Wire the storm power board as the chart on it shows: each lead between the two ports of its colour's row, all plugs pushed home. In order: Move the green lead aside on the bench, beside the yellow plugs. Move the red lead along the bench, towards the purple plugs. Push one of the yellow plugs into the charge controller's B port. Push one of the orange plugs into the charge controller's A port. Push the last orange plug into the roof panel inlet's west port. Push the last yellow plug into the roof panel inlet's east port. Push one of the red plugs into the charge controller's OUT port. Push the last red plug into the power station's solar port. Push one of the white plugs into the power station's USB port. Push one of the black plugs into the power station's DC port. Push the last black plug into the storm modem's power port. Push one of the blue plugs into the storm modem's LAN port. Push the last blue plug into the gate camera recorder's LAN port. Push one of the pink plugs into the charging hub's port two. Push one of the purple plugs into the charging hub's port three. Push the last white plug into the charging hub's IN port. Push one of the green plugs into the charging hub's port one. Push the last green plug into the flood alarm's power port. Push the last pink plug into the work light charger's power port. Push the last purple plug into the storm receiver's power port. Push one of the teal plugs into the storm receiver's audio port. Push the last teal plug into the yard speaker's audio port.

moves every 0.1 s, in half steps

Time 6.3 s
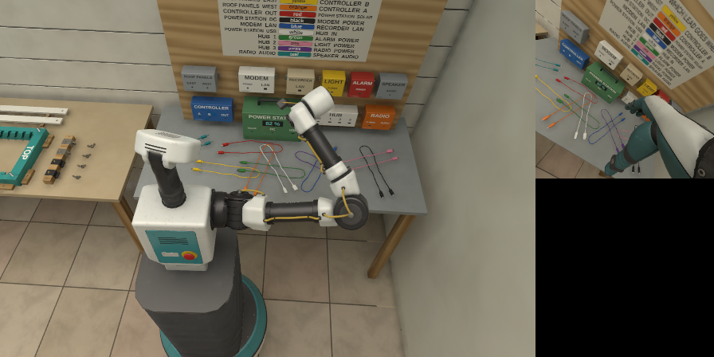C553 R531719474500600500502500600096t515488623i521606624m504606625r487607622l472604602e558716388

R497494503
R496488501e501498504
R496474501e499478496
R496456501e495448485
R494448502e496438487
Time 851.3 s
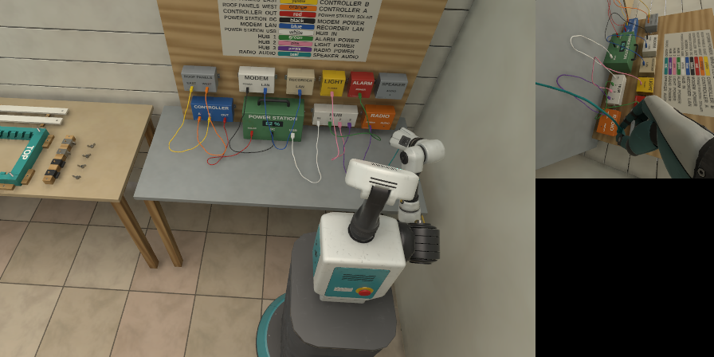C553 R630761493539569561416500554001t515535624i516558625m507545563r490543556l478542552e628792412

hold
hold
B502500500
B509502499
B518504497
B528506496
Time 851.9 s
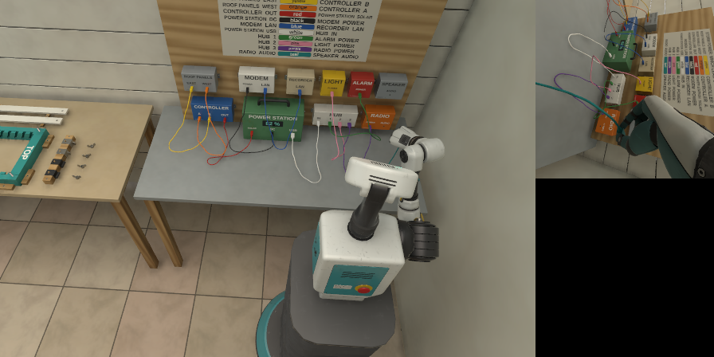C553 R630760495539569561416499555001t515535624i516558625m507545563r490543556l478542552e628792415

B537508495
B543509494
B546510494
B547510494
B546510494
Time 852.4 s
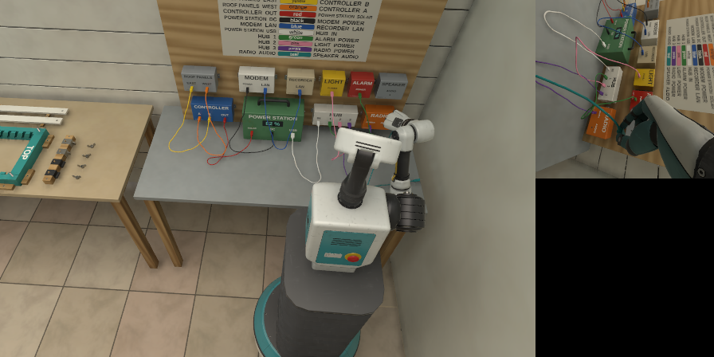C553 R629761518541569560418500557001t515535624i516558625m507545563r490543556l478542552e625792435

B543509494
B537507495
B530506496
B521504497
R498494494 B511502498
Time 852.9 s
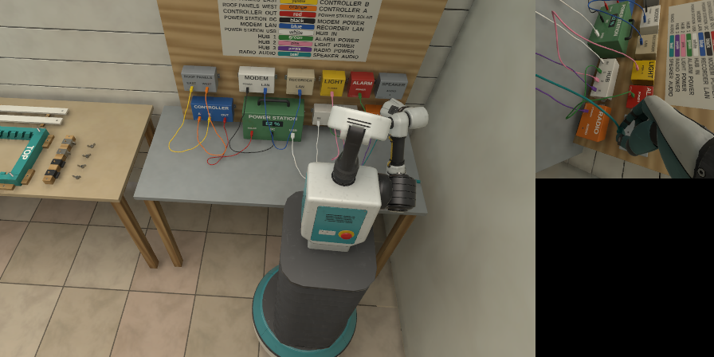C553 R629761533542569559418500558001t515535624i516558625m507545563r490543556l478542552e624792451

hold
hold
hold
hold
hold
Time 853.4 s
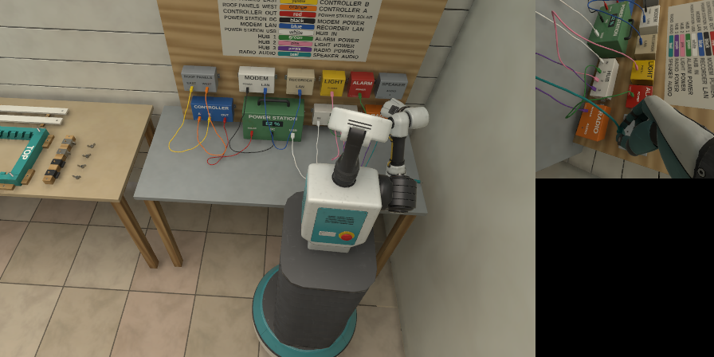C553 R629761533542569559418500558001t515535624i516558625m507545563r490543556l478542552e624792452

hold
hold
hold
hold
hold
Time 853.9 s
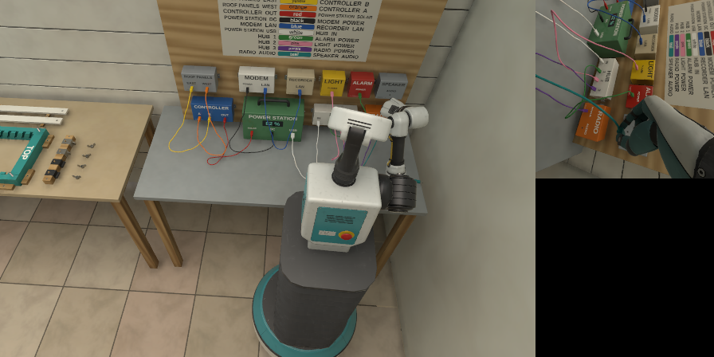C553 R629761533542569559418500558001t515535624i516558625m507545563r490543556l478542552e624792452

hold
R511514500501498497500
R528536501503494497500
R545562501503488497500t500508498i501493498
R552578503504482499500
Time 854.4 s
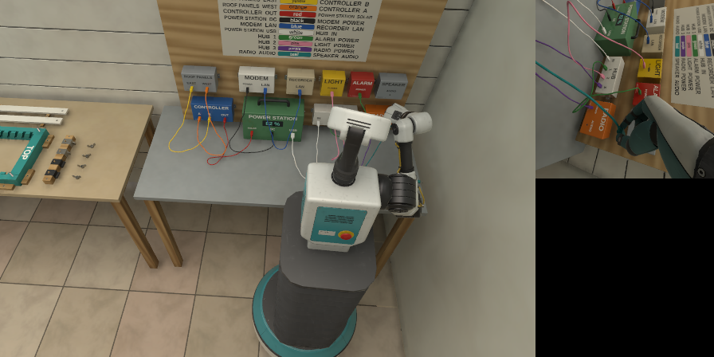C553 R634768534541568562416500555001t515535624i516558625m507545563r490543556l478542552e635792442

R555598511502476499500t500509497i501491497
R548610517502474499500t501510497i502489496
R541618528502470499500t501512496i502487495m500500499l501500499
R534616537500466500500t502513495i503486494
R525610546500464500500t502515495i503485494
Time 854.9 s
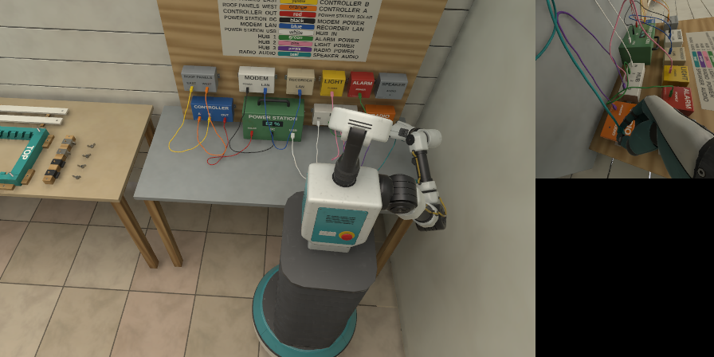C553 R647798541523567570405501531000t514536624i517557625m507545563r490543556l478542551e650788426

R511596551500462500500
R497572547502468499500
R489544542502474499500i501485494
R485526537500480500500
R485516537500484500500t502514495i500487495
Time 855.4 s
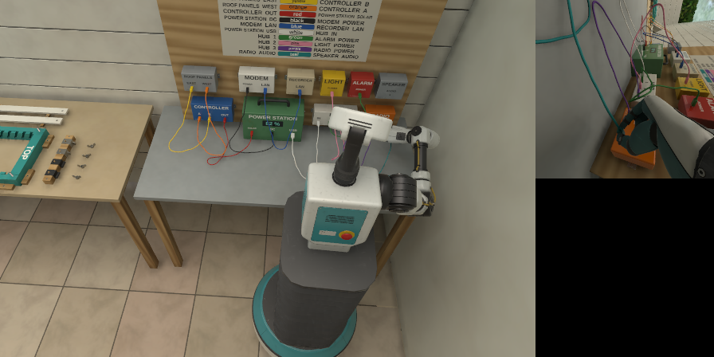C553 R645813552505567574400500507000t514536624i517557625m507545562r490543556l478542551e643788441

R483510538500488500500t503512496i501489496
R483508536500492500500t502507498i500494498
R486502522500496500500t502506498
R492498507m500500501l500500501
hold
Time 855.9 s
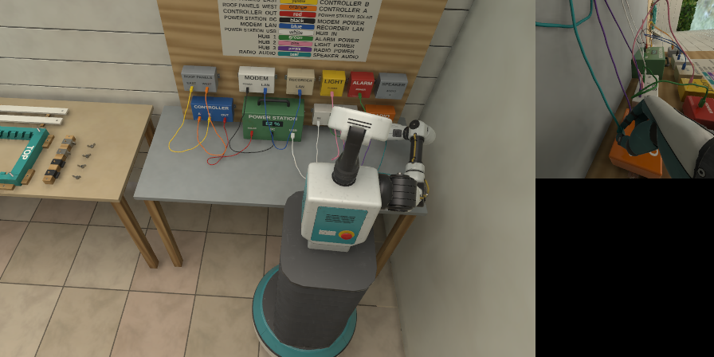C553 R642815558501567575400500502001t515535624i516558625m507545562r490543556l478542551e639786450

hold
hold
hold
R500494511499502498500
R498494520501506497500
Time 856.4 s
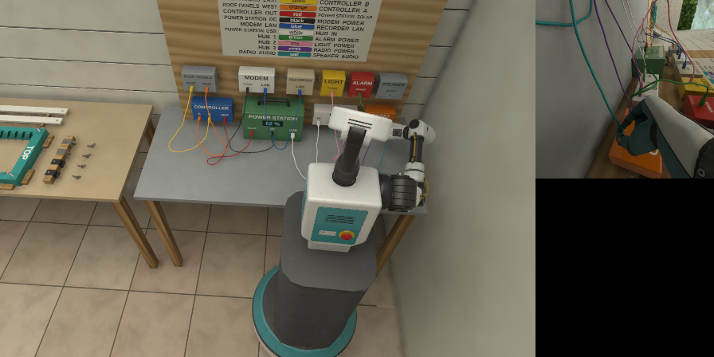C553 R643815560502567575400500503001t515535624i516558625m507545563r490543556l478542551e638785451

R498494520
R498496511
R501494508
R498496507
R498496507500498500500
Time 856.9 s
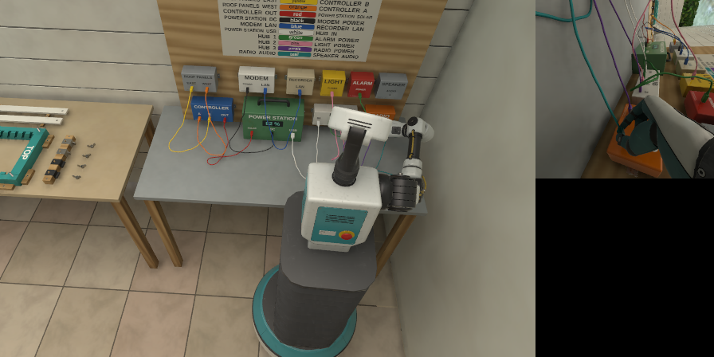C553 R643815563504566575400501505001t515535624i516558625m507545563r490543556l478542551e636784454

R499494509
R501496508498496501500
R501496508t500507498i501493498
R500496506500498500500t499509497i501491497
Rt499511497i502490497
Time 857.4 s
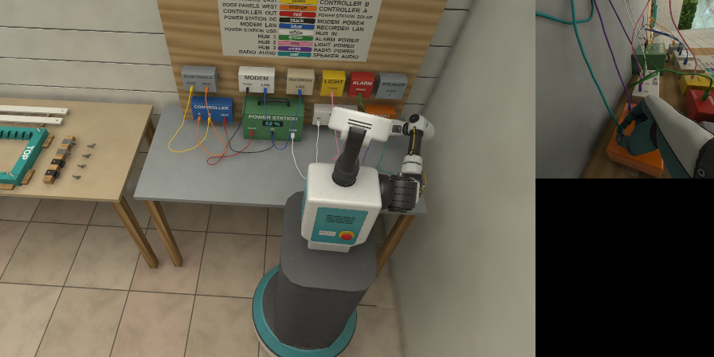C553 R643815565502567574400500502001t516535624i516558625m507545563r490543556l478542551e636781458

Rt499512496i502488496
R497494503t500514495i502486495l500500499
Rt500515495i502484494
R497494503500498500500t501523490i504477489
R498494507t502528487i506472486l501500500
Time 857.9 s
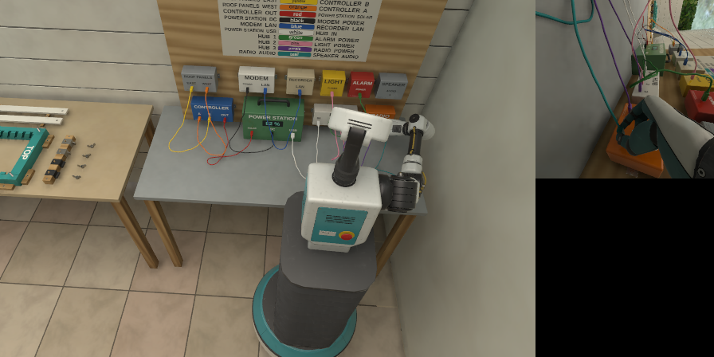C553 R643815565501567574400500501000t515537623i517557625m507545563r490543556l478542551e636781458

R499494509500498500500t502529486i505471485
R498496511
R498496511i505471485
R499496515502498499500
R500496517
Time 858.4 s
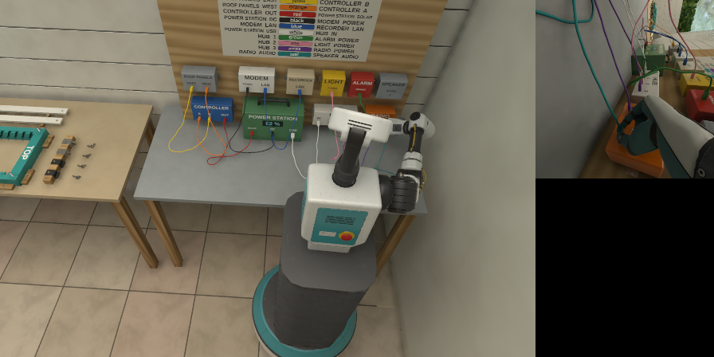C553 R643815566500567574400500500000t516538623i517558625m507545563r490543556l478542551e636779461

R499496522
R499496522
R498496520502500499500t503528487m500500499
hold
R500496511
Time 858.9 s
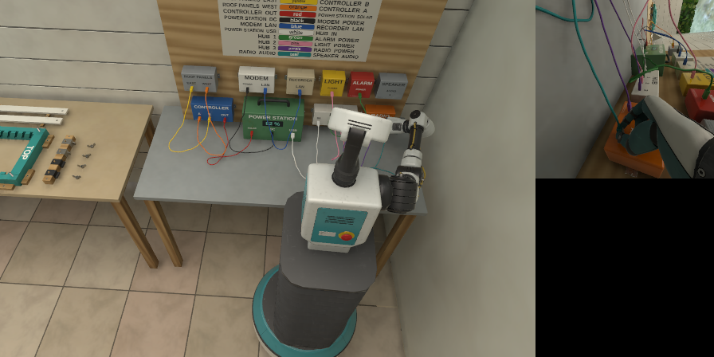C553 R643814567499567574400500499000t517538623i517558625m507545563r490543556l478542551e635777463

hold
R498498501500500500500
hold
hold
hold
hold
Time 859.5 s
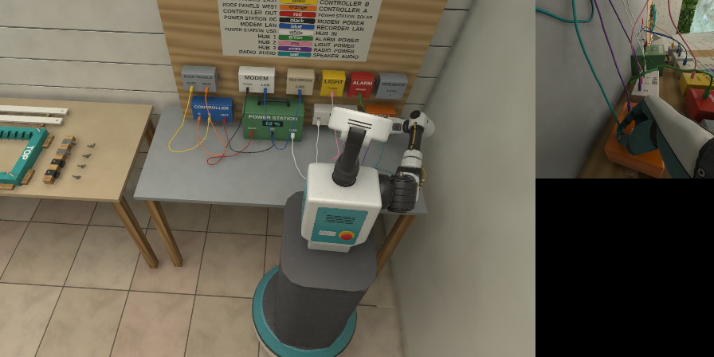C553 R643815567499568574400500499000t517538623i517558625m507545562r490543556l478542551e635778463

R497496499
hold
hold
hold
R497496499
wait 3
Rt502524490i504475488
Rt500510496i501489496
Rt500499500i500501500
Rt500497500i500503500
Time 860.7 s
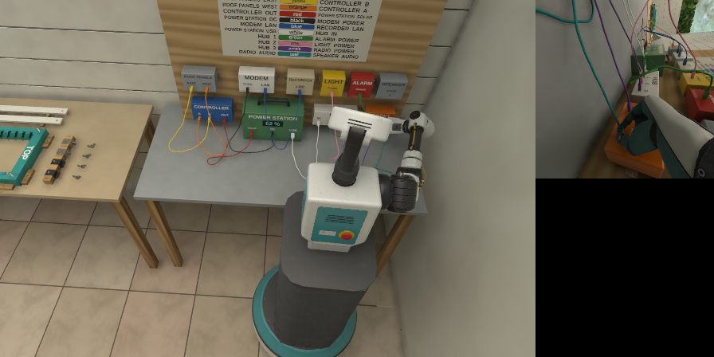C553 R643815567499568574400500499000t516537623i516558625m507545562r490543556l478542551e635778462

Rt500496500i500504500
Rt500493500i500506500m500499504r500498503l500499503
Rt499493501i499506500r500499503
Rt499495501i499503500m499498508r500498506l501498506
R498496494m499499507l500499504
